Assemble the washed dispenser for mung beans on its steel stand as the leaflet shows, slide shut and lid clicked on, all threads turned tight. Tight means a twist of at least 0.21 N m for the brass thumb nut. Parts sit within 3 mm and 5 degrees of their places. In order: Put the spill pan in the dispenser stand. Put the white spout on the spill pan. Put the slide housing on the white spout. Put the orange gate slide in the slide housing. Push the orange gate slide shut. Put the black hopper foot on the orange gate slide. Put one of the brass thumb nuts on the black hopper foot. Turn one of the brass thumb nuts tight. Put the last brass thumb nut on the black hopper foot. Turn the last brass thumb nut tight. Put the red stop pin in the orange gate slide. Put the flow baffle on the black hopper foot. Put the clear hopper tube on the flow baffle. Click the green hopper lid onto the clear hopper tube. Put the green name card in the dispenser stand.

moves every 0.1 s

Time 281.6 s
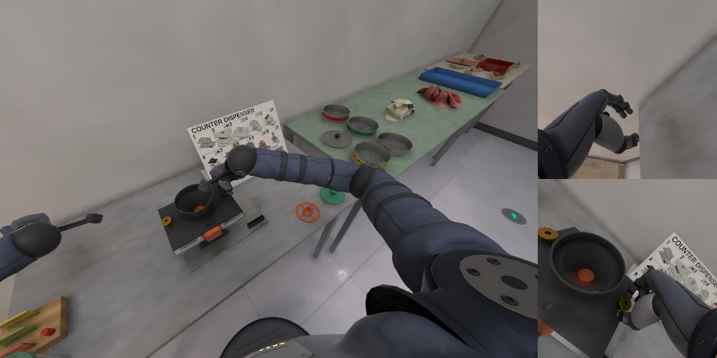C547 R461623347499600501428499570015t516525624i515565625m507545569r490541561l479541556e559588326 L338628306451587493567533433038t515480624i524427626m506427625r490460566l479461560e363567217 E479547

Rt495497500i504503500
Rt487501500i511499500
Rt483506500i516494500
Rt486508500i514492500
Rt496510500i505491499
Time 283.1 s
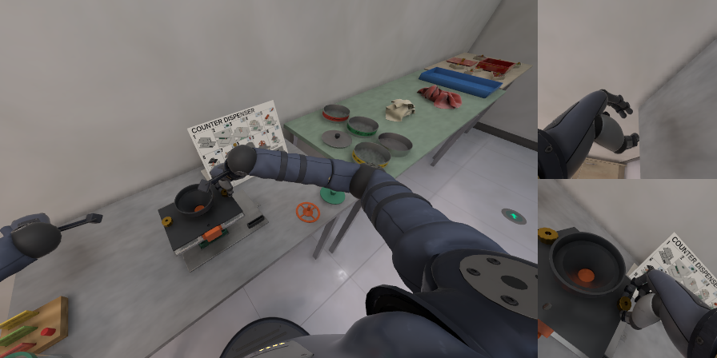C547 R461623347499600501428499570011t509527624i521562625m507545569r490541561l479541556e559588326 L338629306451587493567533433038t515480624i524427626m506427625r490460566l479461560e363567217 E479547

hold
Rt504500499i498501500
Rt502497499i499504500
Rt501496500i499505500
Rt497497500i502503500
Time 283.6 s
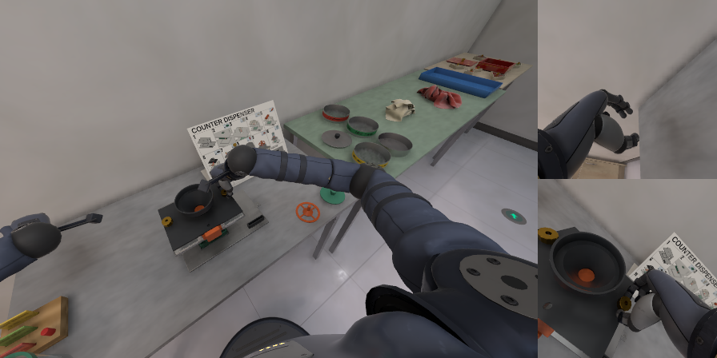C547 R461623347499600501428499570017t517524624i515566625m507545569r490541561l479541556e559588326 L338628306451587493567533433038t515480624i524427626m506427625r490460566l479461560e363567217 E479547

Rt490499500i508501500
Rt484504500i514496500
Rt484508500i515493500
Rt491509500i508491499
Rt501511500i499489498
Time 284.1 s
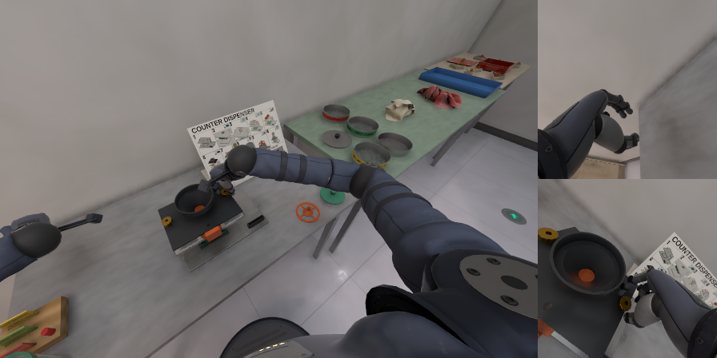C547 R461623347499600501428499570009t499529624i532561625m507545569r490541561l479541556e559588326 L338628306451587493567533433038t515480624i524427626m506427625r490460566l479461560e363567217 E479547

Rt510514499i493486496
Rt512514498i492486496
Rt513509499i493490497
Rt513508499i493490496
Rt514509498i493490495
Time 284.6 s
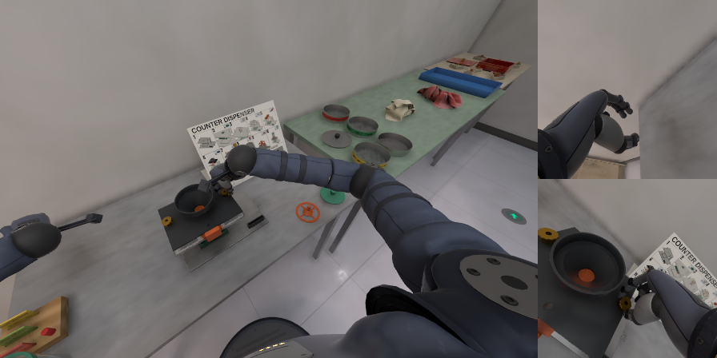C547 R461623347499600501428499570005t503531624i527558626m507545569r490541561l479541556e559588326 L338628306451587493567533433038t515480624i524427626m506427625r490460566l479461560e363567217 E479547

Rt513511497i493489495
Rt513513496
Rt513514495i494488494
Rt512515495i495487495
Rt511516495
